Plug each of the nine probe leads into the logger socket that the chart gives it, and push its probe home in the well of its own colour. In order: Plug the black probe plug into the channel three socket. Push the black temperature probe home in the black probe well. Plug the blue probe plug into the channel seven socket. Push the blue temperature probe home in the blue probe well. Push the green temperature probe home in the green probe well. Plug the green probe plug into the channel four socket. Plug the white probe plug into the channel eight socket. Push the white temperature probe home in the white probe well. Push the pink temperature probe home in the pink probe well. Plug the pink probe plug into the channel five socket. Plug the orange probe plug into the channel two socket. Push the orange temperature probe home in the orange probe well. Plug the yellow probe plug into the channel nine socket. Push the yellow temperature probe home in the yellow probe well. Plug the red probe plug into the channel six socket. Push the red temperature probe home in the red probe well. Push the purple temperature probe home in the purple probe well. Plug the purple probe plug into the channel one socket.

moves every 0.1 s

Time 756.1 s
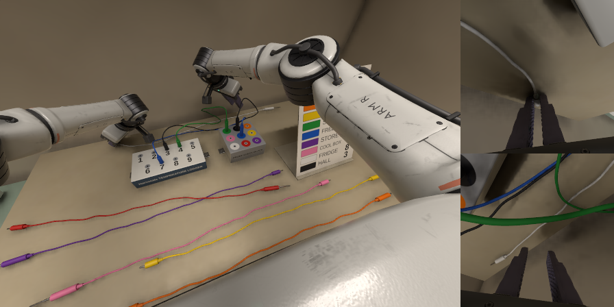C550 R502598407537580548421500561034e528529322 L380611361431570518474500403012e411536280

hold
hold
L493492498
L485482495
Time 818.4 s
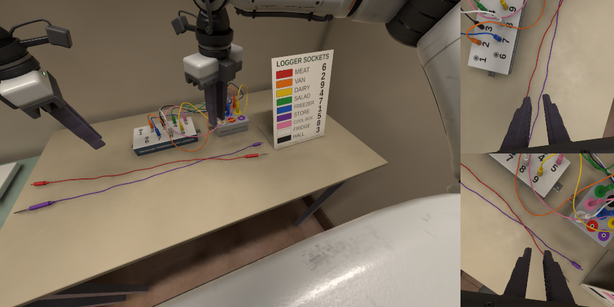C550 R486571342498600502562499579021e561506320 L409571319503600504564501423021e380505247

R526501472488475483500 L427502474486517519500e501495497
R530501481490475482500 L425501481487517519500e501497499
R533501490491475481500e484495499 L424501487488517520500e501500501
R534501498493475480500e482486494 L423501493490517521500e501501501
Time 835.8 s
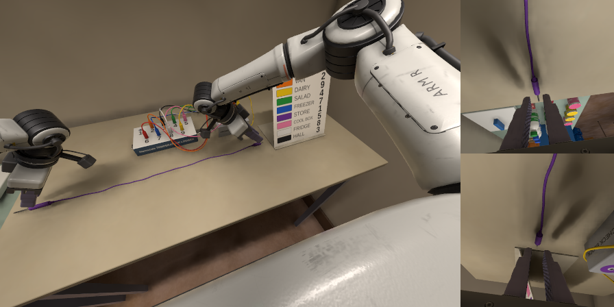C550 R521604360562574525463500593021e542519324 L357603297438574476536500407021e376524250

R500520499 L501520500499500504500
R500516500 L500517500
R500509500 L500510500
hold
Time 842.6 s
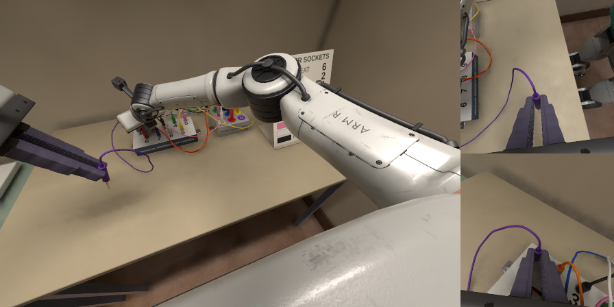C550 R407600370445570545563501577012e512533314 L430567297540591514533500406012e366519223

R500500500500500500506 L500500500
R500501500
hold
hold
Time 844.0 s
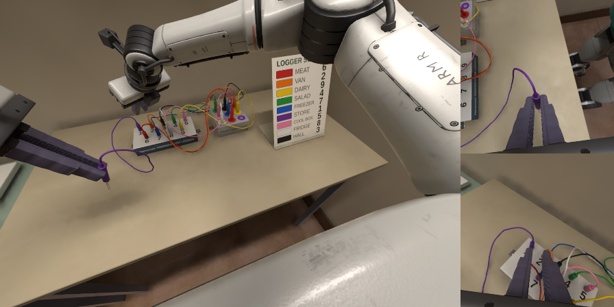C550 R421575362448574543562499578018e529510318 L430567297540590514533500406012e366519223

R563487474495498495500
R565496475495498495500
R566500476495498494500
R567501477495498494500e558490493
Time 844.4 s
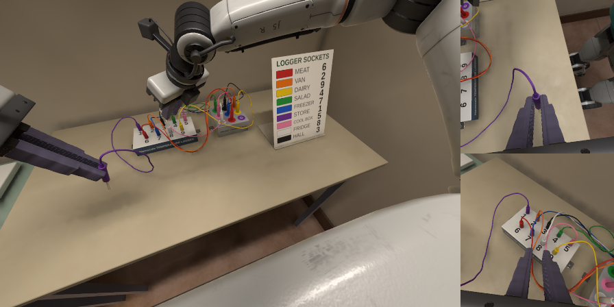C550 R453571350453580536560500580018e555501319 L430567297540590514533500406012e366519223

R568501478495498494500e559494489
R569502480495498494500e560501487
R569502482495497494500e559507484
R570501485495497493500e560510479
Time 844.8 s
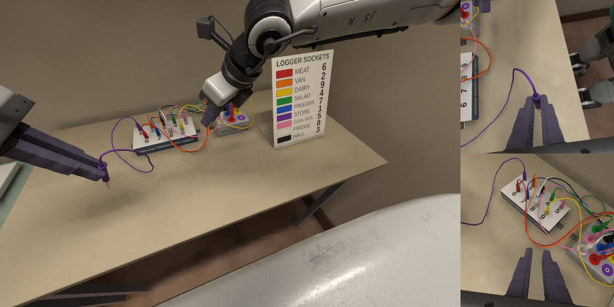C550 R479571343457585530557500582018e581501313 L430567297540590514533500406012e366519223

R571501488495498493500
R571501491496498493500
R571502493496498493500
R571502496495498493500
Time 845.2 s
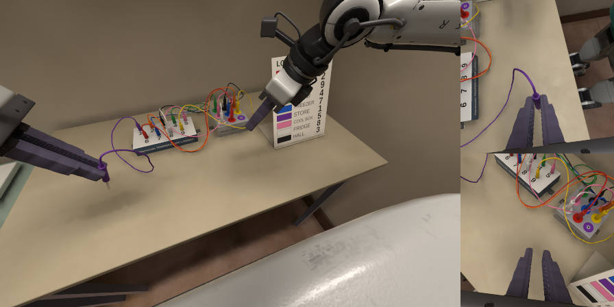C550 R513571338465591523554499584018e606510301 L430567297540590514533500406012e366519223

R572502498495498493500
R571501502495498493500
R570502504495498493500
R567505504496498493500
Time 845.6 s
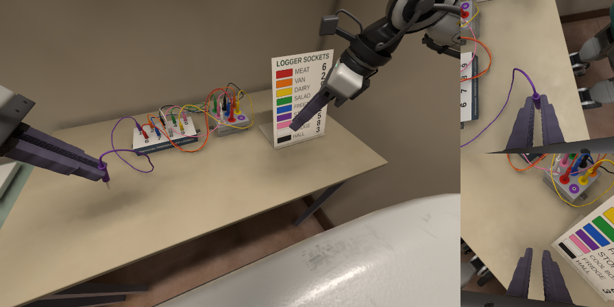C550 R543571339472595516552500586018e620525287 L430567297540590514533500406012e366519223

R562509504497498493500
R544516503497499495500
R523521502498500497500
R510516502
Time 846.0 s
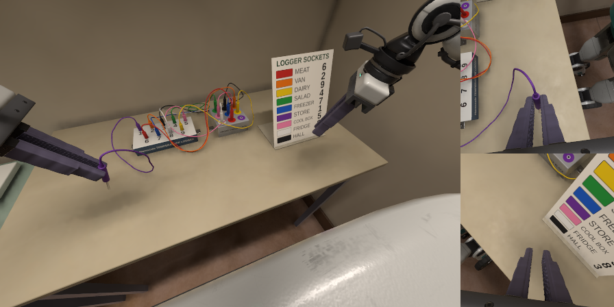C550 R558577340476596513550500586018e625534280 L430567297540591514533500406012e366519223

hold
R501500500500500499500
hold
B501500499
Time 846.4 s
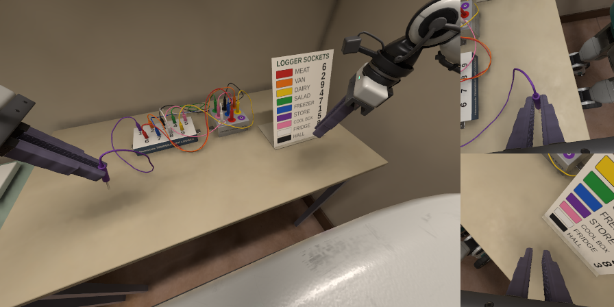C550 R559579340478597513550500586018e625534280 L430567297540591514533500406012e366519223

B501500491
B500500475
B499500458
R502501499 L502499500 B500500445
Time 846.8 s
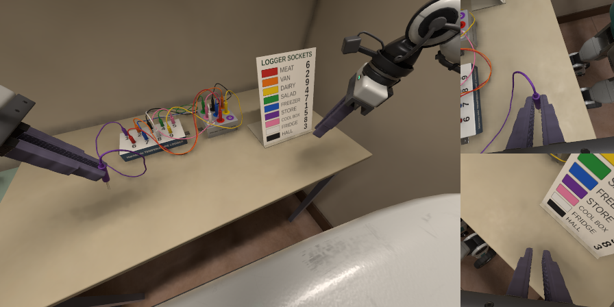C550 R559579340478597513550500586018e624534282 L430567297540591514533500406012e366519220

L501500501 B500500437
B500500435
L500500500 B500500438
B500500446
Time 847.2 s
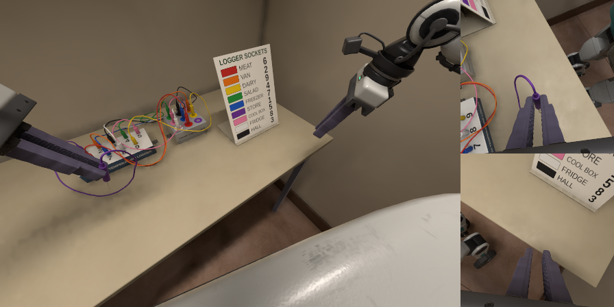C550 R559579340477597513550500586018e624535282 L430567297540591514533500406012e366519220

B500500459
B500500476
R499499500 L499500499
R498499501
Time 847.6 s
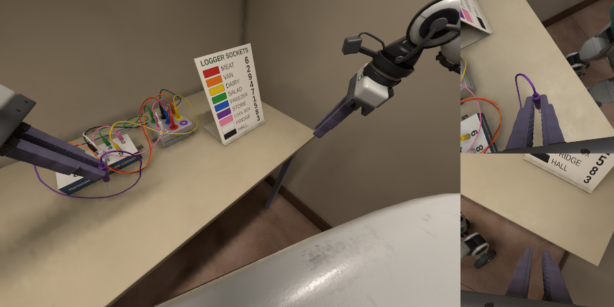C550 R559579340477597513550500586018e625534279 L430567297540591514533500406012e366519223

hold
hold
hold
hold
L501486503500498499500
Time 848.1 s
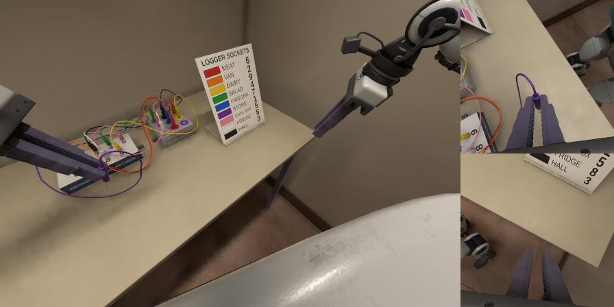C550 R559579340478597513550500586018e625534280 L430567297540591514533500406012e366519223

L504472509500494499500
L512465524501487498500
L522467540502479496500
L528477553503475495500
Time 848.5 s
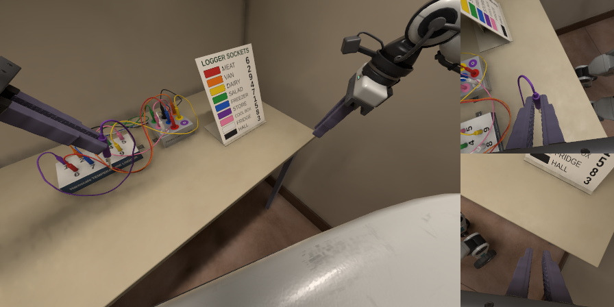C550 R559579340478597513550500586018e625534280 L435554307540589523551500414012e369513230

L529488560505473495500e520480532
L526496563506471495500e523479531
L523499564507470495500
L519500565507469496500
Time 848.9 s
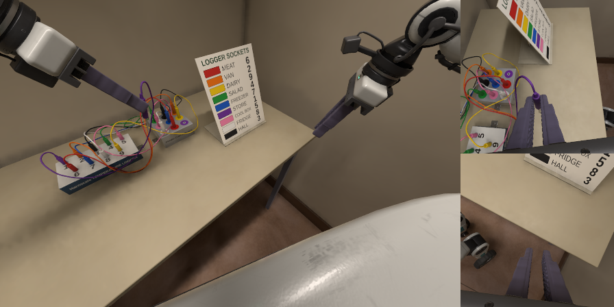C550 R559578340478597513550500586018e625534280 L446551334531584544582500442012e380504245

L514500564507468496500
L509500561508468497500
L504501557509468499500
L500503551509468500500
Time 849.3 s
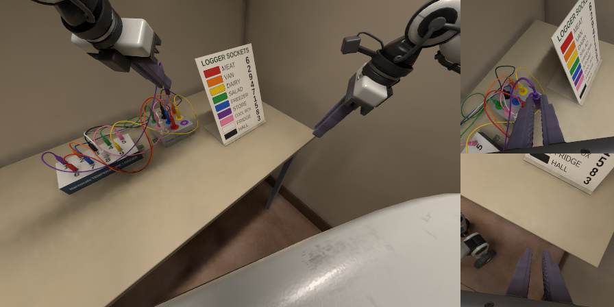C550 R559579340478597513550500586018e625534280 L451551360509578562599500486012e397497260

L497507545508469500500
L495522535507473501500
L494537524506478501500e537510523
L496546513504487501500
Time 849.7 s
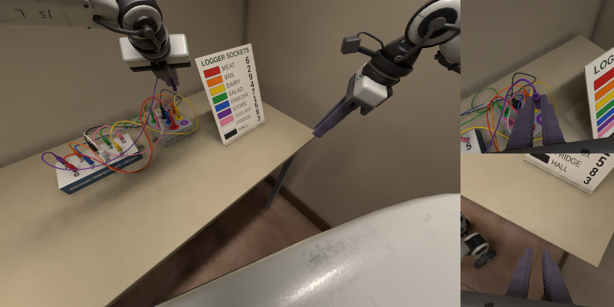C550 R559579340478597513550500586018e625534280 L449560375482572567596500526012e416499272

L498546505
L498542500500499500500
L499532499
L500518499
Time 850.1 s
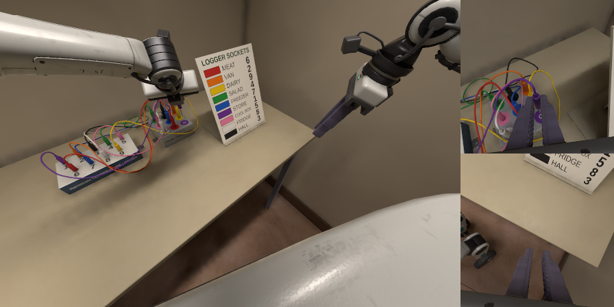C550 R559578340478597513550500586018e625534280 L449577377479571568595499531012e418506276

hold
hold
hold
L499504501
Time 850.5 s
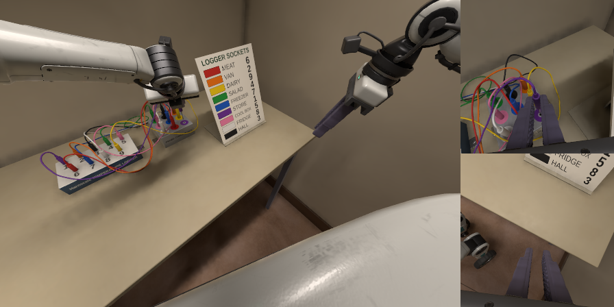C550 R559578340478597513550500586018e625534280 L449579377479571567595500530012e418506276

L499509502
L499511501
L500509500
L500510500
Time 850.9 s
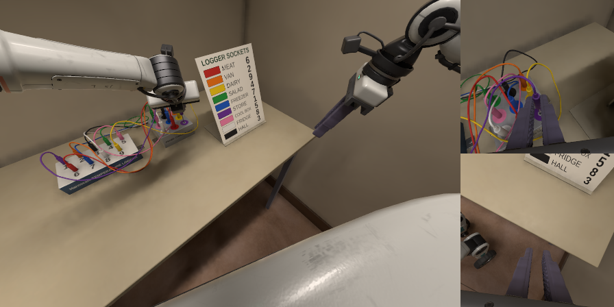C550 R559578340478597513550500586018e625534280 L449583377479571567595500530012e418509277

L500511500
L499507500
L500502500
hold
hold
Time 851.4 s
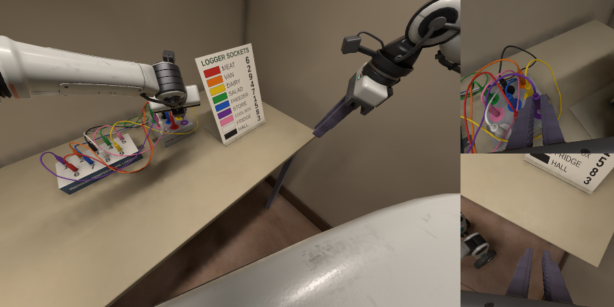C550 R559578340478597513550500586018e625534280 L449586377479571567595500530012e418510278

L500510500
L500520500
L500526499e504510505
L500530498
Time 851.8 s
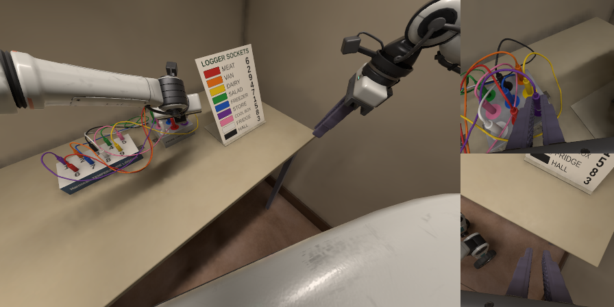C550 R559579340478597513550500586018e625534280 L449593377479570569595499530012e419513279

L500527498
L500523498
L500524498
L500523498
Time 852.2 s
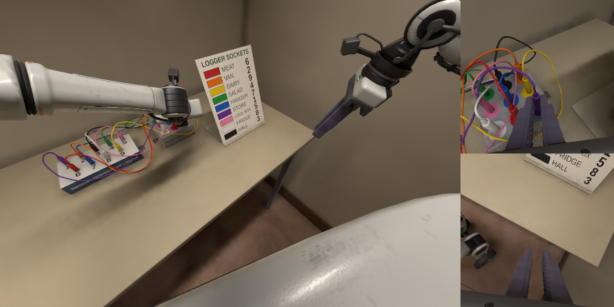C550 R559579340478596514550499586018e625534281 L448593378478567571595499531012e419515281

L500514499
L499506499
L499504500
hold
